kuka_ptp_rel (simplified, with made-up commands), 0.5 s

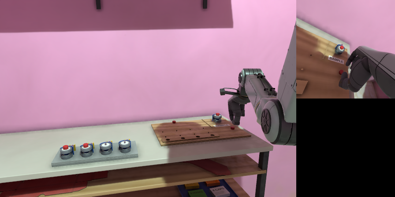R joints 108 14 92 1 -67 -2, -84 -577 41, 0 -2 -100, -28 -96 2, 15, tips 22 32 128, 23 80 130, 7 53 90, -13 49 80. Torso joints 646. Base. Camera 385 254 378, -9 -97 -23, -99 10 -4

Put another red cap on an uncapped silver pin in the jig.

PTP_REL {A1 -0.08, A2 -0.54, A3 -4.40, A4 0.00, A5 4.94, A6 -0.05}
GRIP(14.9)
